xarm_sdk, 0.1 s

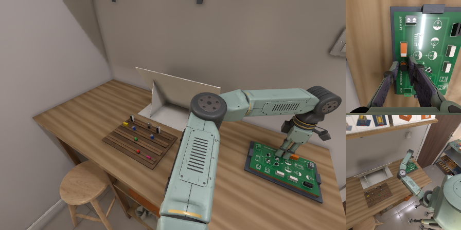R 638 -444 43, 0 -1 -100, -87 49 -1, 24. Base. Camera 242 1 540, 78 1 -62, 1 -100 0
arm.set_servo_cartesian([638.4, -443.8, 42.6, -179.6, -0.2, -119.2])
arm.set_gripper_position(169)
base.move(0.0, 0.0, 0.0)

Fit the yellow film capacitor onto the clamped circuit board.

arm.set_servo_cartesian([638.4, -443.8, 48.6, -179.7, -0.2, -119.2])
arm.set_gripper_position(168)
base.move(-0.1, -0.2, 0.0)
